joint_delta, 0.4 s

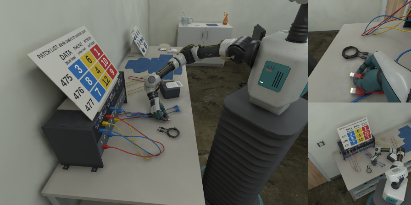R joints -18 71 92 127 -65 -40, 289 -377 13, -36 54 -76, 83 55 0, 1, tips 17 35 124, 16 58 125, 7 44 68, -9 40 61, -21 40 55. Torso joints 376. Base. Camera 810 200 683, -49 -65 -58, -80 60 0

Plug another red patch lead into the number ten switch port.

R492512505512508496499t501522491i504478491m500501495r500501497l500502496 B500500500
